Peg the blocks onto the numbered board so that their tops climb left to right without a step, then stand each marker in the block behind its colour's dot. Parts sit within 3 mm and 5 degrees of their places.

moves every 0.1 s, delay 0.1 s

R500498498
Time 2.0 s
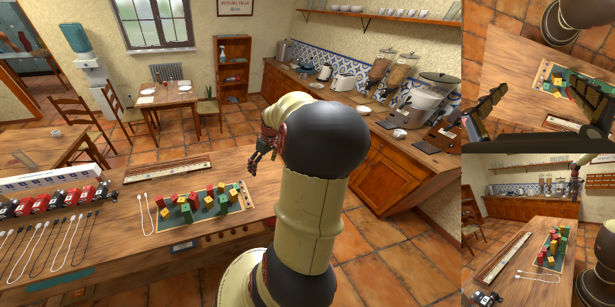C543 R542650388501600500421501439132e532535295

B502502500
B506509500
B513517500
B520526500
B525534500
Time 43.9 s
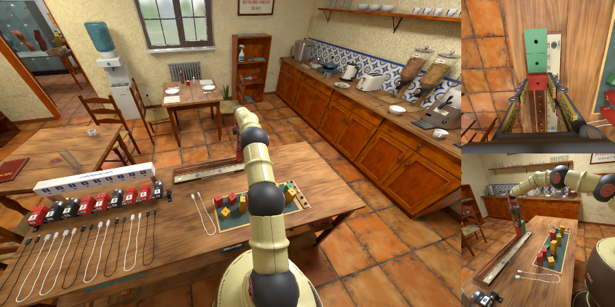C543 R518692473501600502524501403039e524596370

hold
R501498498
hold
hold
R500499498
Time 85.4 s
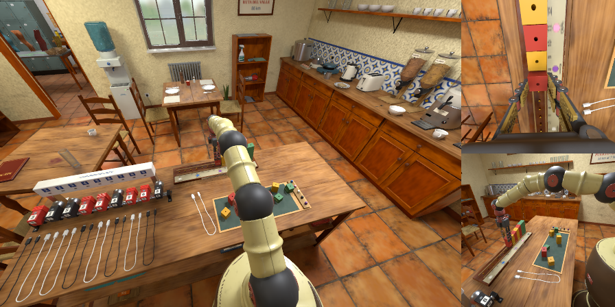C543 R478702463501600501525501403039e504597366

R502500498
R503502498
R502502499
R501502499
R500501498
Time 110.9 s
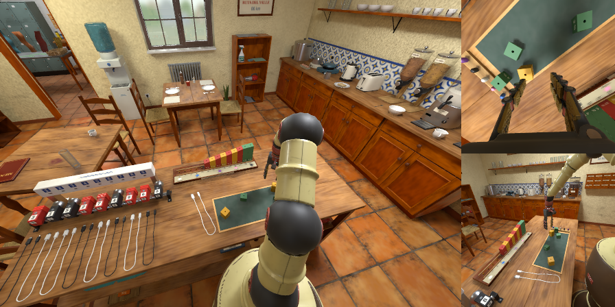C543 R568703415500600500406500533058e548564338

R511504495
hold
R501499499500500499500
hold
hold
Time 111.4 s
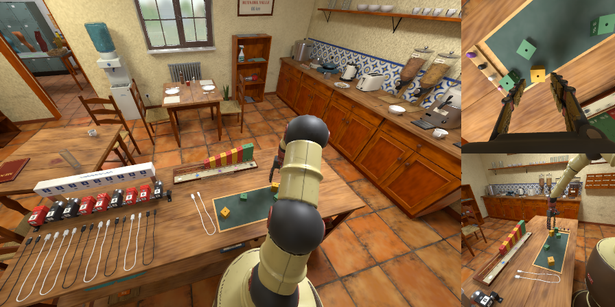C543 R575706412500600500404500528058e551566339

R500504499
R500510499
R500517498
R500520498
R500520498
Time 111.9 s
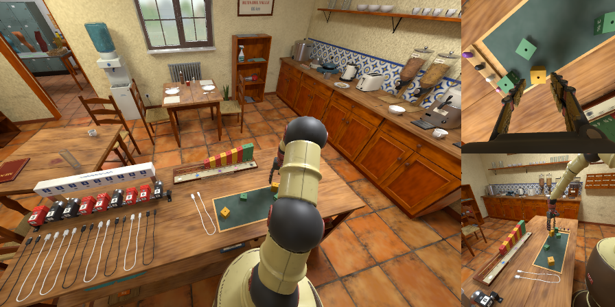C543 R575711413501600500404501528058e552568341

R500516499
R499511499
R499506499
hold
R500499498
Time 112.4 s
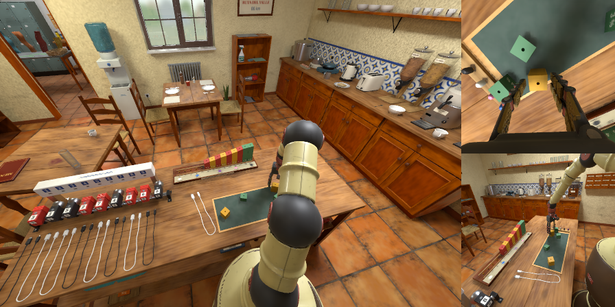C543 R575719412501600500404501528058e553573344

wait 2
R500498499500500500460
R500498499500500500460
R500498499500500500460
hold
R500498499501500500460
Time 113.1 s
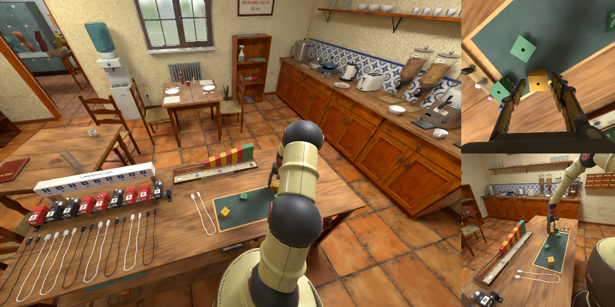C543 R575719412501600500404501528057e553573344

R500498498501500500460
R500498498500500500460
R500499499500500500490
R500499499500500500490
R499499499500500500490
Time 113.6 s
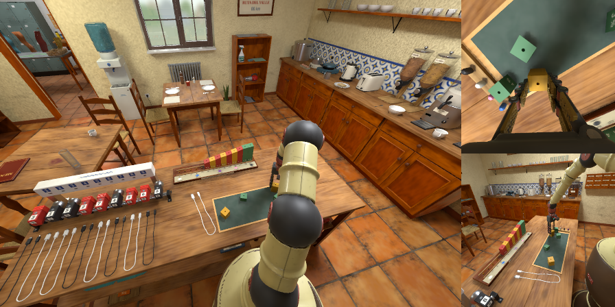C543 R575719413501600500404500528039e553573344

hold
hold
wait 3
R500494498
R498488499500499500500
R490476502500495500500
